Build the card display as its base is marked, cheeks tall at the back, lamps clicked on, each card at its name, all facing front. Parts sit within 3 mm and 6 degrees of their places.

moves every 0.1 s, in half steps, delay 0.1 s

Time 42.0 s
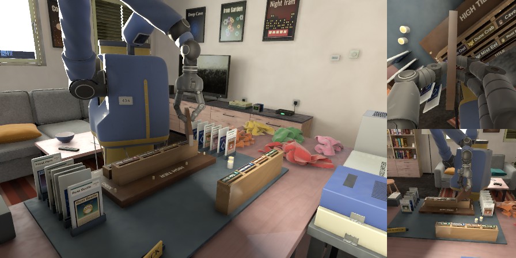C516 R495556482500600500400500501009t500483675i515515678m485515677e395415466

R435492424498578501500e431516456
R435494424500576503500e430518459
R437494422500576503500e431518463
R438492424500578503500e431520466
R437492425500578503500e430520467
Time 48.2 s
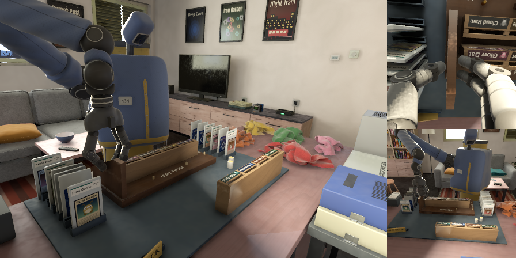C516 R439577414504600502566496575023t500476677i515522678m485522678e333456427

hold
R501476504
R501454504
R503434503
R505426503500502500500t500496500i500505500m500505500e496468524
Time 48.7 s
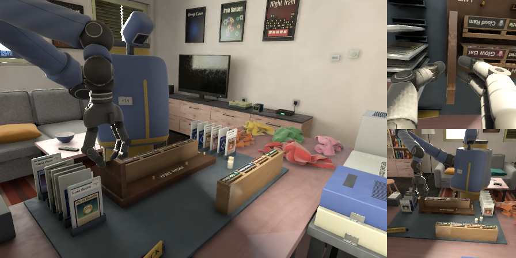C516 R439571414504600502566496575023t500476677i515522678m485522678e331453430

R525416505501510502500t500488500i500513500m500513500e516460526
R552416510501518502500t500485500i500516500m500516500e541460518
R588444516500532503500t500488500e578472501
R614476520500542503500e607486486
R630498524500548503500e623500477
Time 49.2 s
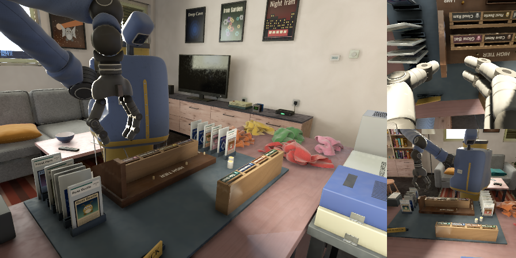C516 R452554416503600502578496562053t500461677i515537678m485537678e346444433

R631504525500550503500e624508479
R629504526501550502500e623512483
R631504525500550500500e624516487
R633502524500550500500e623518493
R631504525498550501500e625522499
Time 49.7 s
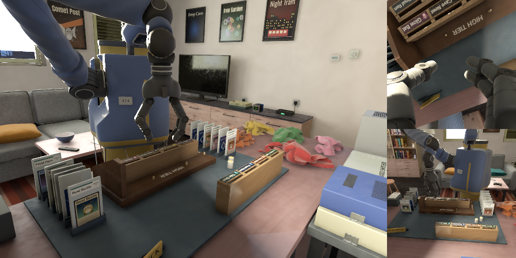C516 R490555422501600502598498517056t500460677i515539678m485538678e380445430

R631504525497550500500e625524504
R632504527497550500500e625522514
R631504525499548498500e628506538
R631504525500548500500e628510543
R631502525497550500500e627524539
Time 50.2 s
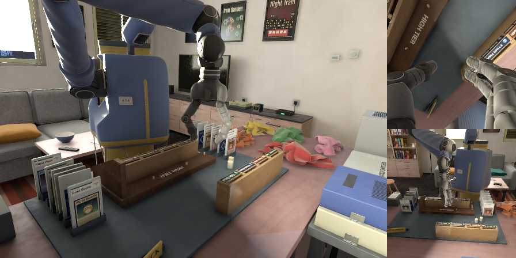C516 R520557428500600501597500477056t500460677i515539678m485538678e414448437

R631504522497550500500e627540536
R629510522497548500500e625530556
R621520523497546500500e620532562
R593540520496536498500e593544538
R561562512497522497500e562556506
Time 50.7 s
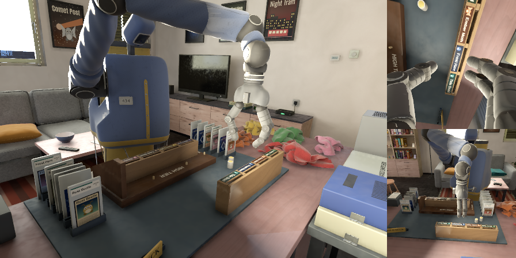C516 R555562434499600500577501436056t500460677i515539678m485539678e446457450

R527560501499510498500
R507544499499504498500
R498522501
hold
hold
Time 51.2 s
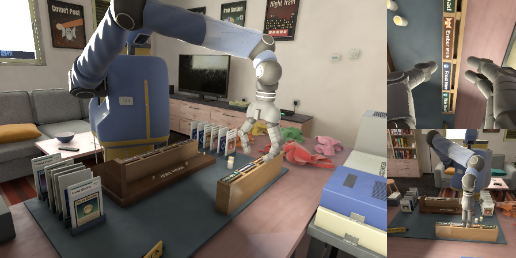C516 R559572435500600500574500433056t500460677i515539678m485539678e450464448

hold
hold
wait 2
R497498500
hold
hold
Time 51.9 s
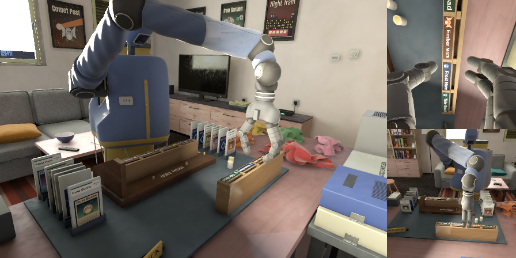C516 R559572434500600500574500433056t500460677i515539678m485539678e449464448

hold
R498516504
R499534506
R501544504
R500542503
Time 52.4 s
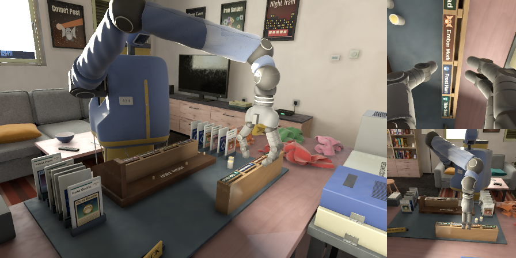C516 R559578435500600500574500433056t500460677i515539678m485539678e450467446

R500536503
R498528501e502520490
R500516503e502510496
hold
hold
